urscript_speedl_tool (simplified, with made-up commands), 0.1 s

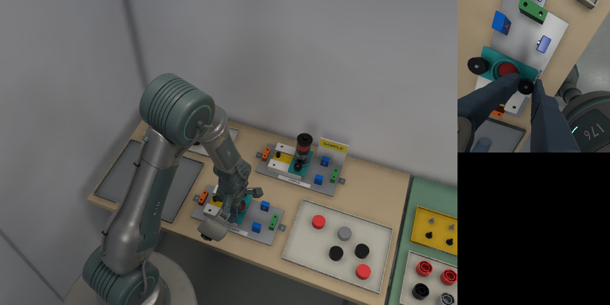R -12 1194 666, -1 100 -1, -24 -1 -97, 27. Base. Camera 1261, -2 79 61, 100 2 0

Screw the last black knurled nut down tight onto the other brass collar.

speedl(in_tool([0.000, 0.000, 0.000, 0.00, 0.00, 0.00]), a=5)
rq_move(255)
set_base([0.000, 0.000, 0.00])
